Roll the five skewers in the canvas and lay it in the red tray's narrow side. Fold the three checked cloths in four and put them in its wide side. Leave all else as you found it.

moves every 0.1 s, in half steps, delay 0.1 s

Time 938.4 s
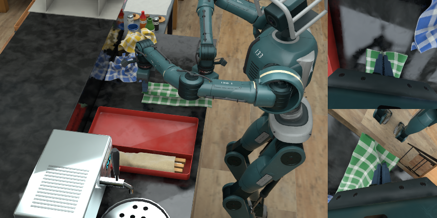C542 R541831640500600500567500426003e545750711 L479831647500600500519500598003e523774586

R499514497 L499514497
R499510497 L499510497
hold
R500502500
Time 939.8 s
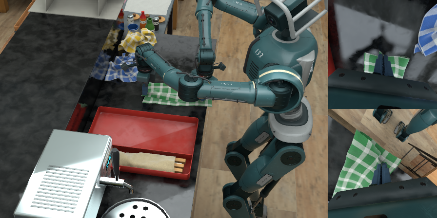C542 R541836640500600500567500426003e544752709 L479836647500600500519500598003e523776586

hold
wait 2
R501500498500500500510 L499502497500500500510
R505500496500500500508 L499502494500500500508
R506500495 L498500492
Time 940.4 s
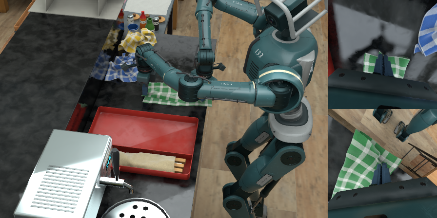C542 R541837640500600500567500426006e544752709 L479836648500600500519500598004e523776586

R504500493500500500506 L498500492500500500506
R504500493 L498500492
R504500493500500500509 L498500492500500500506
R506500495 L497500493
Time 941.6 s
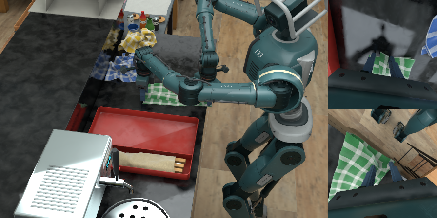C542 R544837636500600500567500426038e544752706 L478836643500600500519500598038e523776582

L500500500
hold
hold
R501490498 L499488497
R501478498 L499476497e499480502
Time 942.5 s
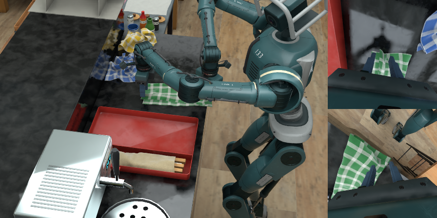C542 R545829635500600500567500426038e545749706 L478828642500600500519500598038e523772581

R502464497e509478501 L498466496
R502474497e507480500 L499474497
R501486498 L501486498
hold
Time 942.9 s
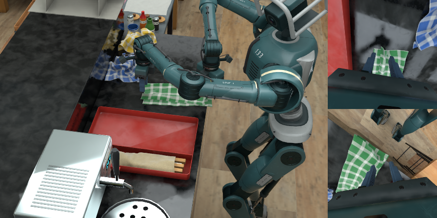C542 R545822634500600500567500426038e547745707 L478822641500600500519500598038e523768581

hold
R497502505 L502504504500500500494
R494506508500500500503 L505510506
R492508512 L508516510500500500495
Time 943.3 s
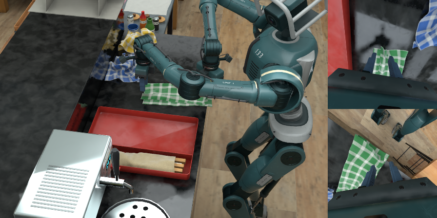C542 R545822635500600500567500426038e547744707 L479822641500600500519500598032e523768581

R491506513500500500503 L508518510500500500495
R489506517 L507518512500500500495
R489508517 L508518513500500500495
R486510517 L508520510500500500495
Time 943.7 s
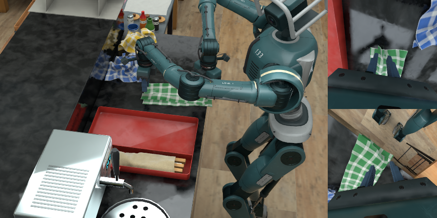C542 R543823638500600500567500426042e547746710 L480826644500600500519500598022e523770582

R486510517500502500503 L507520507500500500495
R488510518 L505518506500500500495
R488510518 L504516505500500500495
R488510518 L502516504500500500495
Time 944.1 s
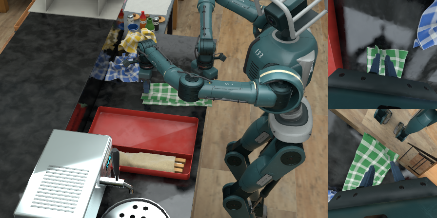C542 R540826642500600500566500425045e547747713 L482830645500600500519500598012e523772583

R486510517500500500503 L501516503500500500497
R487510515 L498518499
R490510515 L499518497
R492512512 L499516497
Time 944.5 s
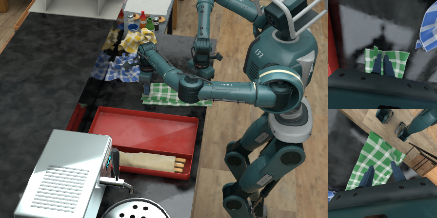C542 R537828646500600500566500425048e547749716 L482834646500600500519500598007e523774583

R493512510 L499514497
R494510505 L499514497
R495510504500500500503 L499514497499500497505
R498512503 L499512497
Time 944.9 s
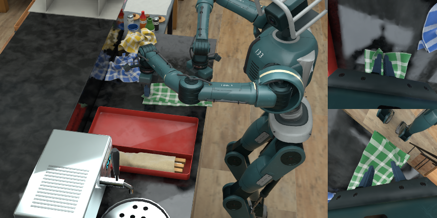C542 R536830647500600500566500425048e547751718 L482835645499600500519500598007e523775583

R499514502 L499512494501500498507
R500514500 L499502494
R501514498 L500502493500500500506
R500514500 L498502492e499492497
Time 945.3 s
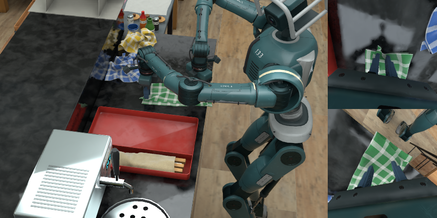C542 R536833648500600500566500425051e547752718 L482837644500600500519500598021e523776582

R500514500 L497502491500500500505
R498512499e499500494 L497502491
R498510499 L498502492500500500506
R500508500
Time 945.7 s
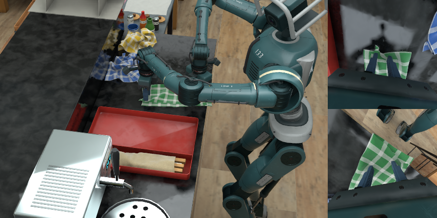C542 R536836648500600500566500425051e546753717 L481837643500600500519500598031e523775580

L499502497
L501502498
R503502499 L504502498
L506502499
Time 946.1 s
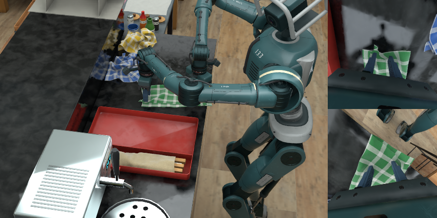C542 R536837648500600500566500425051e546754717 L481837642500600500519500598033e523775580

R506500499 L508502498
R508500498 L508502498
R511502498 L511502498
R511502498 L511502498
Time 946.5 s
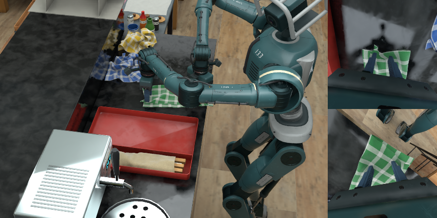C542 R537837647500600500566500425051e546754717 L483837642500600500519500598033e523775578

R508500498 L510502500
R508500498 L508502498
R508500498 L508500498
R508494498 L506494499
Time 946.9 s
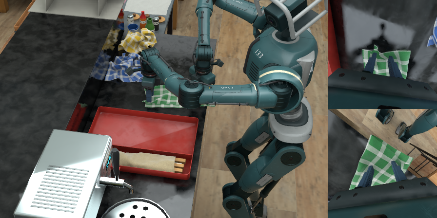C542 R539837647500600500566500425051e546753717 L485837641500600500519500598033e523775577

R508484498 L503486499
R510472500 L504472498
R510462500 L504462498
R508458498 L502458497
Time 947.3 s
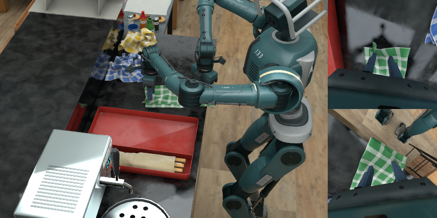C542 R541832647500600500566500425051e547751717 L486832641500600500519500598033e523774576

R508456498 L502458497
R508462498e511474502 L502462497
R506470499 L501470498
R503482499 L500484500
